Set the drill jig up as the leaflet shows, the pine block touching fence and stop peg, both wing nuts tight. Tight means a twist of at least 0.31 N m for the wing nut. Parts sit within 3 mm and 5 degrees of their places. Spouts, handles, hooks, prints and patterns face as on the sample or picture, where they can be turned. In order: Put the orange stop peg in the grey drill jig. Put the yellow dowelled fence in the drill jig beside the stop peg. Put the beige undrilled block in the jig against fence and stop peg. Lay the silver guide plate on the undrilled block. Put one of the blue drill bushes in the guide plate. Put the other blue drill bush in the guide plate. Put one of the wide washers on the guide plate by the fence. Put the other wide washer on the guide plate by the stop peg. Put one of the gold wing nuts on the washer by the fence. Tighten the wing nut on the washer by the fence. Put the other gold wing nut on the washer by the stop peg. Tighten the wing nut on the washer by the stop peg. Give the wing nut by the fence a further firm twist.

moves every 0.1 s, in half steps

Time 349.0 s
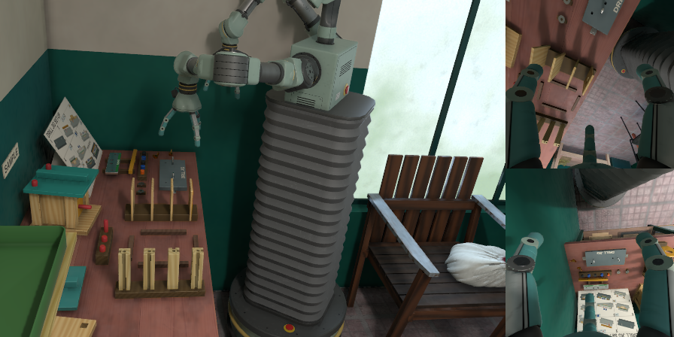C526 R494647724500600500456500410142t500418647i571541647m429541647e538541755 L464663640500600500544500590142t500582647i571459647m429459647e499587582

R504498502 L504496500
B500502502
B501508508
B502515516
B503523524
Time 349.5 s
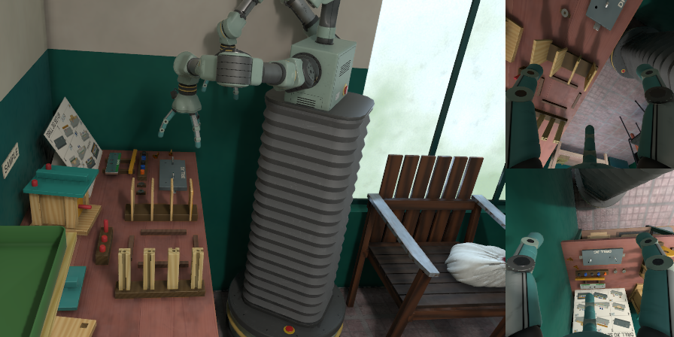C526 R493647721500600500458500409142t500418647i571541647m429541647e534541751 L464663636500600500542500591142t500582647i571459647m429459647e500588577

R498498490 L498502492 B503531532
B503538539
B503543544
B504547549
B504551554
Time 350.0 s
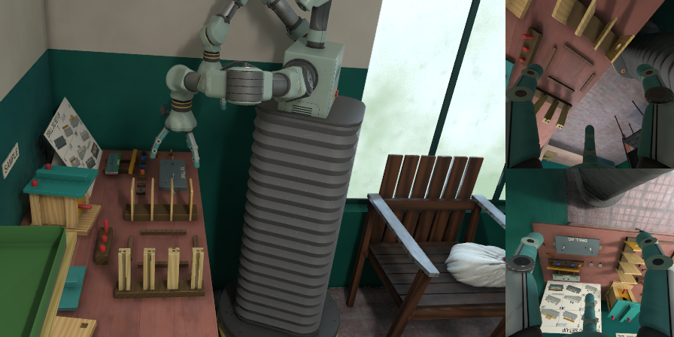C526 R478647682500600500474500403142t500418647i571541647m429541647e517541724 L464664594500600500526500597142t500582647i571459647m429459647e509588547

B504554557
B504556558
B504556559
B504556559
B504555557
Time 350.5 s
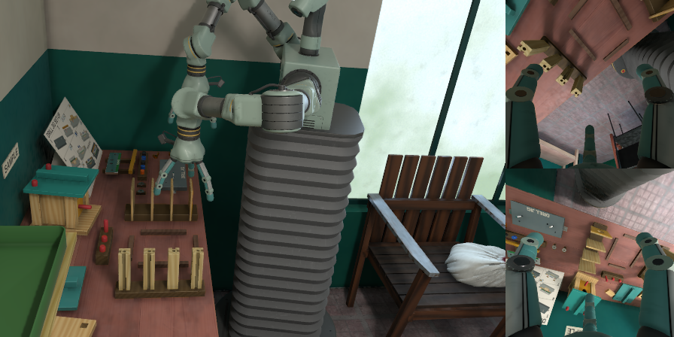C526 R471647637500600500494500400142t500418647i571541647m429541647e499541682 L474664548500600500506500600142t500582647i571459647m429459647e530588507

B504552553
B503548550
B503543545
B503537539
B503531532
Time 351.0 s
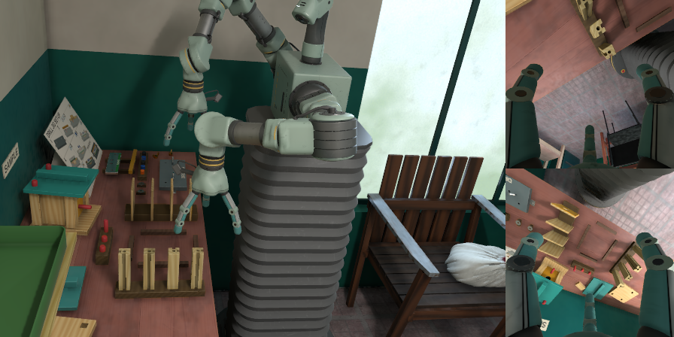C526 R472647593500600500513500401142t500418647i571541647m429541647e492540646 L493663506500600500487500599142t500582647i571459647m429459647e553587479

B503524526
B502517518
B501509509
hold
hold
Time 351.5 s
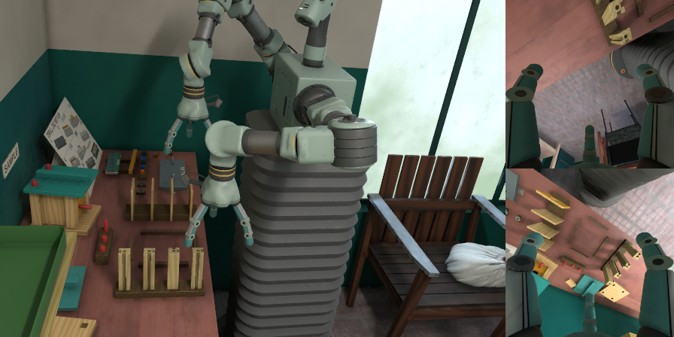C526 R474647582500600500517500401142t500418647i571541647m429541647e491540634 L498663496500600500483500598142t500582647i571459647m429459647e561587470

hold
hold
hold
hold
hold
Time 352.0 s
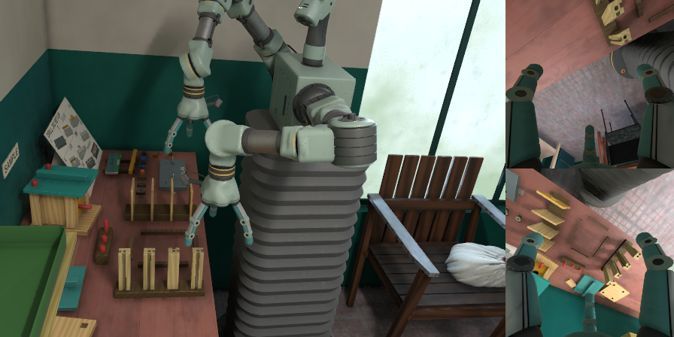C526 R474647583500600500517500401142t500418647i571541647m429541647e491541633 L498664497500600500483500598142t500582647i571459647m429459647e561588470

hold
hold
R502498506
R502500504
R502504502e496512494 Le500504500
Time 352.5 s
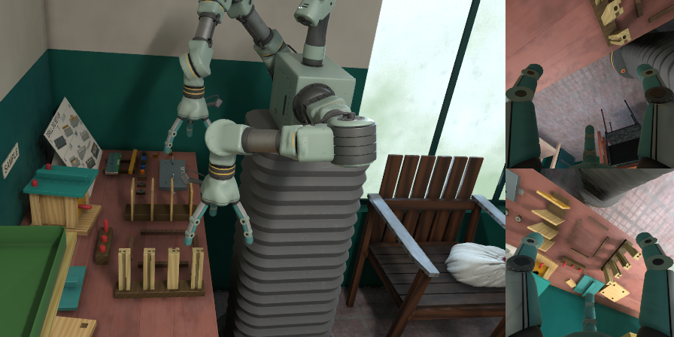C526 R474647583500600500517500401142t500418647i571541647m429541647e491541633 L498663497500600500483500599142t500582647i571459647m429459647e561587470

R502508500e496516496 Le500508500
R504514500e498522498 L502496500e500510502
R504516502e498524498 Le502512502
R502520504e498528498 Le502514502
R502524504e496532498 Le502516502
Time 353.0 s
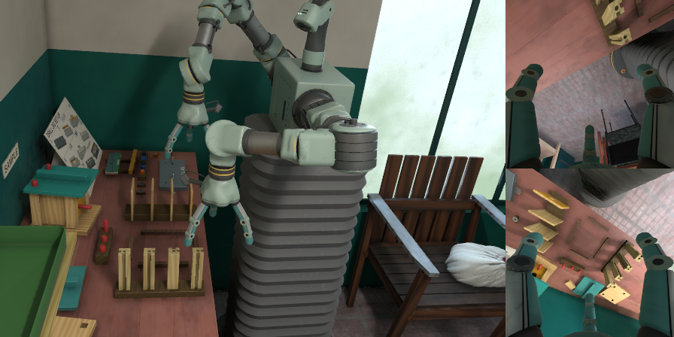C526 R474651583500600500517500401142t500418647i571541647m429541647e491545633 L498663497500600500483500599142t500582647i571459647m429459647e562590471

R502530504e496538498 Le502518504
R502534504e496542498 Le502522504
R502538502e498546498 Le504522506
R502540502e498548498 Le504522506
R502542502e498550498 Le502522506
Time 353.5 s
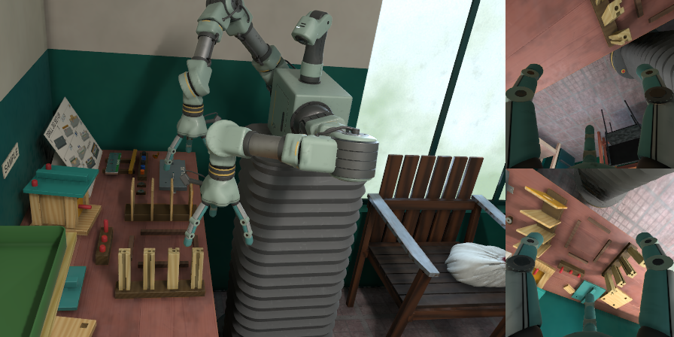C526 R474660583500600500517500401142t500418647i571541647m429541647e491554633 L498663497500600500483500599142t500582647i571459647m429459647e563595471

R502544504e496552498 Le502522508
R502546504e496554498 Le502522508
R502550504e496556496 Le502522508
R502550502e496554496 Le502522510
R502550502e496554496 Le502522510
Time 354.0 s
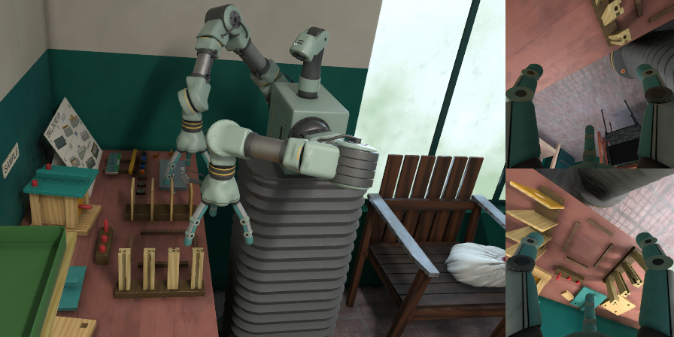C526 R474672583500600500517500401142t500418647i571541647m429541647e490566633 L498663497500600500483500599142t500582647i571459647m429459647e565601473

R502548502e496554496 Le500520510
R502548502e496552496 Le500520510
R502546504e496550496 Le500518512
R502544504e496550496 Le500518512
R502542504e498550498 Le500518512
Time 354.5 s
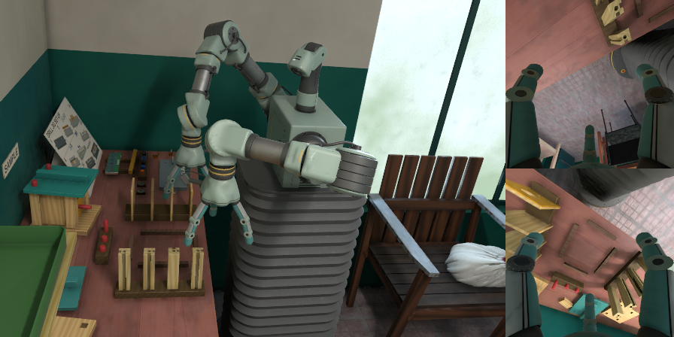C526 R474684583500600500517500401142t500418647i571541647m429541647e490577632 L498663497500600500483500599142t500582647i571459647m429459647e565606476

R502538502e498548500 Le500520512
R502536502e500546500 Le500520514
R502532502e500542500 L502498502e500516512
R502528502e498536498 Le498514510
R502522502e496530498 Le498510508
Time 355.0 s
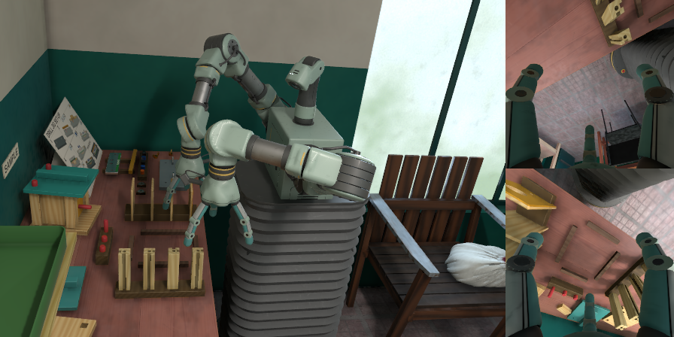C526 R474693583500600500517500401142t500418647i571541647m429541647e491587633 L498663497500600500483500599142t500582647i571459647m429459647e566610479

R502520502e496526498 Le498508506
R502516502e496522498
R502510502e496518496
R502506502e498510496
R502502504
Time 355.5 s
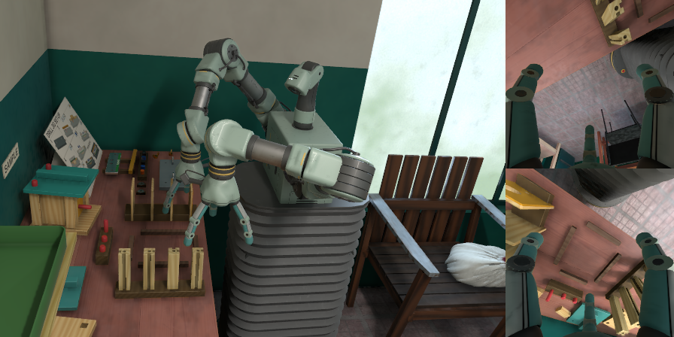C526 R474697583500600500517500401142t500418647i571541647m429541647e491591633 L498663497500600500483500599142t500582647i571459647m429459647e566612480

R502500504
hold
hold
R496490514500496500500t500507500i494496500m506496500e484504518
R488480528500492500500t500512500i490494500m510494500e470506542
R474478554500488500500t500511500i490494500m510494500e450512578
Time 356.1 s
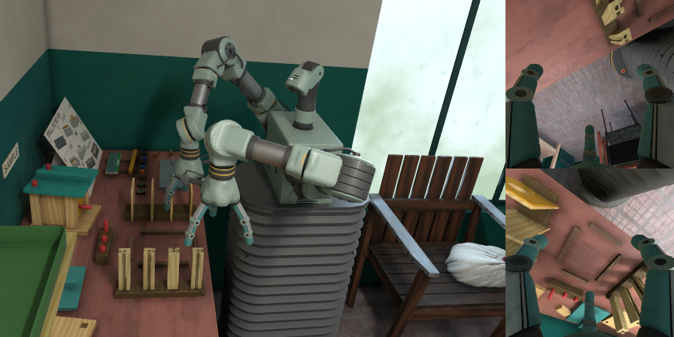C526 R473695585500600500519500402134t500425647i565537647m435537647e489590637 L498663497500600500483500599142t500582647i571459647m429459647e566612480

R462484578500488500500t500509499i491495499m509495499e435524604
R451492596500488500500t500506500i491495500m509495500e427538624 L502498504
R447498604500488500500t500505500i490495500m510495500e429550632 L502498504
R447504606500488500500t500506500i490494500m510494500e433564634
R447508606500488500500t500507500i490494500m510494500e445570632
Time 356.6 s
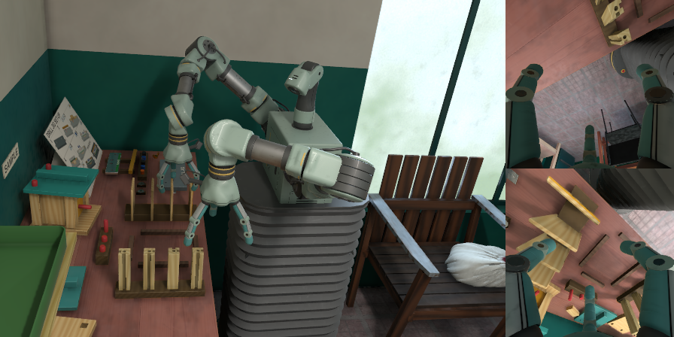C526 R460694608501600500530500405101t500437647i549528647m451528647e473599666 L498663497500600500483500599142t500582647i571459647m429459647e566612480

R447510604500490500500t500508500i490494500m510494500e463564620
R447512604500490500500t500508500i490494500m510494500e483550604
R447514604502488502500t500508500i490494500m510494500
R447516606502488502500t500508500i490494500m510494500
R447518604500488500500t500509500i489494500m511494500
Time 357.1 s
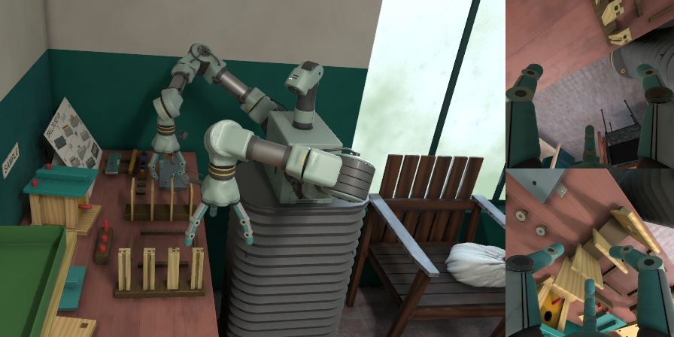C526 R447697633500600500539500408071t500450647i535520647m465520647e469611692 L498663497500600500483500599142t500582647i571459647m429459647e566612480

R447520604500488500500t500511500i489494500m511494500e502564590
R447522604500488500500t500512500i491495500m509495500e506566584
R447522604500490502500t500512500i495497500m505497500
R447524604500490502500t500512500i497498500m503498500
R447526602502488502500t500503499i494497498m506497498
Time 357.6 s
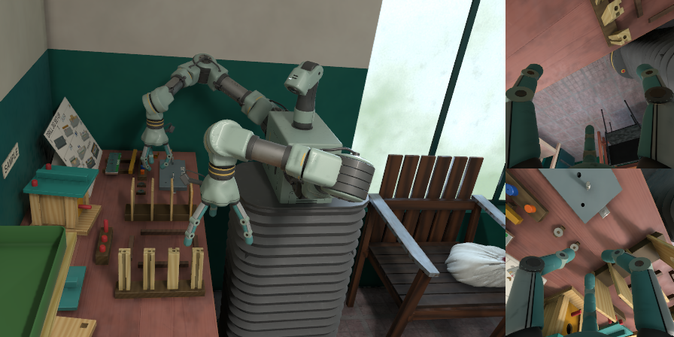C526 R435702655500600499547499412045t500466647i525514647m475514647e472625712 L498663497500600500483500599142t500582647i571459647m429459647e566612480

R449530602502488500500t500513496i482489492m518489492
R449534600500488500500t500503500i498499500m502499500
R449538598500488500500t500512497i489494495m511494495
R451542594500488502500t500499502i510506504m490506504
R460546582502488502500
